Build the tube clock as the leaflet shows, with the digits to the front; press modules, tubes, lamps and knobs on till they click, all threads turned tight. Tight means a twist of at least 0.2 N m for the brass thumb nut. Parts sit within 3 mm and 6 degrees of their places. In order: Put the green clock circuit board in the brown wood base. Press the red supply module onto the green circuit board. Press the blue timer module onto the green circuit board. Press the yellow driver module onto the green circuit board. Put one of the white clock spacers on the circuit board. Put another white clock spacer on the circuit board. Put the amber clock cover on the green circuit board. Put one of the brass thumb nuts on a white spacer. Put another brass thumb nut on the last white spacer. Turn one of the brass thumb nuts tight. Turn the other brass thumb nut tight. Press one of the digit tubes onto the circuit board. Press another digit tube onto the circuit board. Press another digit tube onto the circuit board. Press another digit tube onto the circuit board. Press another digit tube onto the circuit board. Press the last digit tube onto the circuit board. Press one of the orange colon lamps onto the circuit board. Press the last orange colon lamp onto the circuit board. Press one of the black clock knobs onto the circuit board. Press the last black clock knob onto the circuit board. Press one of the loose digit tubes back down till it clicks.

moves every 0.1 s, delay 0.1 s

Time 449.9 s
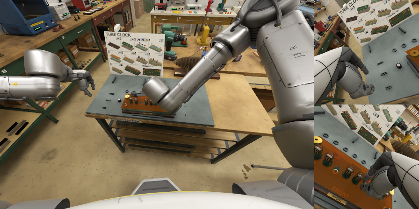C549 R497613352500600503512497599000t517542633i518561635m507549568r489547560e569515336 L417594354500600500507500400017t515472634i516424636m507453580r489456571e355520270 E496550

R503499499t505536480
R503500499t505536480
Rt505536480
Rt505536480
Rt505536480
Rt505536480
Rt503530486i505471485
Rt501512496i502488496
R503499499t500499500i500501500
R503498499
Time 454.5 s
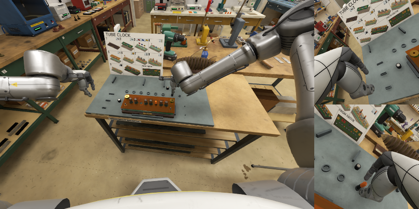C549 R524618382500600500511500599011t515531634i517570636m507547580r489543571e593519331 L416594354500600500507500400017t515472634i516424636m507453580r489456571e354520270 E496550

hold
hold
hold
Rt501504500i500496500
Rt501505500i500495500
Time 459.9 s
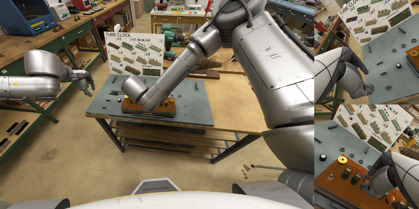C549 R476613355495600505511495599000t517541634i518561635m507549568r489547560e550515337 L417594354500600500507500400017t515472634i516424636m507453580r489456571e354520270 E496550

R501515499t505538479
R502516499t505538480
Rt505537480
R503510500t505536480
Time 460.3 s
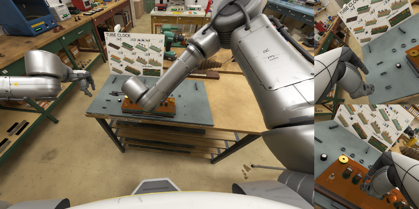C549 R476614356494600505511495599000t517542633i518561635m507549568r489547560e550517338 L417594355500600500507500400017t515472634i516424636m507453580r489456571e355520271 E496550

R503502500t505536480e497497499
R503498499t505536480
R503498499t505537480
R503498499t505537480i508463478
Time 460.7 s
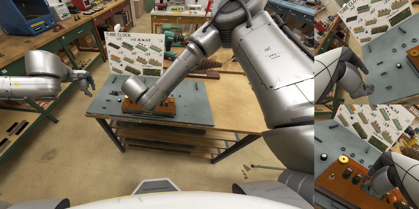C549 R476613355495600504511496599000t517542633i518561635m507549568r489547560e551515337 L417594355500600499507499400017t515472634i516424636m507453580r489456571e355520270 E496550

Rt505537480
Rt505537480
R503498499t502520492i504480491
R503497499t500501500i501500500
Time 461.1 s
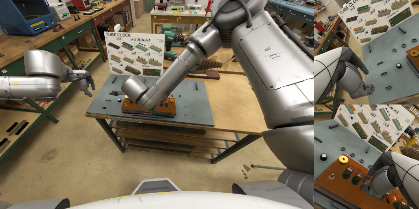C549 R476614355495600504511496599000t517542633i518561635m507549568r489547560e551515337 L417594354500600500507500400017t515472634i516424636m507453580r489456571e355520270 E496550

Rt500499500i498502500
R503496500t500499500
Rt500499499i498502500
R502497499i499501500
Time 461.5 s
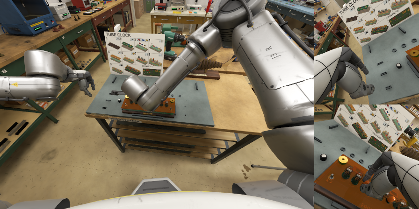C549 R477613355495600504511496599001t517539634i519563635m507549568r489547560e551515337 L417594354500600500507500400017t515472634i516424636m507453580r489456571e355520270 E496550

R501494499t499496499i498504499m500500501 L505500501
R501487499t499492500i498508499m500501504r500498505 L513501506500502500500
R506480500t499493501i498507500m500499507 L523505513500505500500
R515474501i499503501m500499504r500499506 L532513519501507500500e514509535
